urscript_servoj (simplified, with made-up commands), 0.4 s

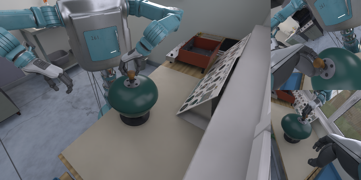R joints 117 60 -113 102 116 -51 -25, 481 -240 1142, -1 0 -100, 52 85 0, 39, tips 15 20 125, 24 73 125, 6 74 125. L joints 88 25 -80 77 118 -83 -70, 455 59 1106, 0 0 -100, 52 86 -1, 32, tips 15 -24 124, 24 -72 126, 7 -71 125. Torso joints 399. Base. Camera 962 -100 1492, -69 24 -68, 37 93 -5
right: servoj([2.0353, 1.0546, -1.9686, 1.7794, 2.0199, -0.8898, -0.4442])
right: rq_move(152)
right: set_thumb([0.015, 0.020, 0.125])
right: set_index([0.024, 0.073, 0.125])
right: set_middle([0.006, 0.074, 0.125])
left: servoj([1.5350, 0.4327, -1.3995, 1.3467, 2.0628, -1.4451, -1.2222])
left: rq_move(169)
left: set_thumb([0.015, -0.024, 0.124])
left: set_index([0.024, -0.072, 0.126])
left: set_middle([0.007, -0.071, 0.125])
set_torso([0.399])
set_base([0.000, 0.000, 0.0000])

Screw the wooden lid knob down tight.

right: servoj([2.0344, 1.0544, -1.9687, 1.7795, 2.0202, -0.8889, -0.4443])
right: rq_move(153)
right: set_thumb([0.015, 0.021, 0.125])
left: servoj([1.5722, 0.2400, -1.4380, 1.0805, 2.1018, -1.7465, -1.6772])
left: rq_move(167)
left: set_thumb([0.014, -0.023, 0.124])
left: set_index([0.024, -0.073, 0.126])
set_base([0.000, 0.000, 0.0001])
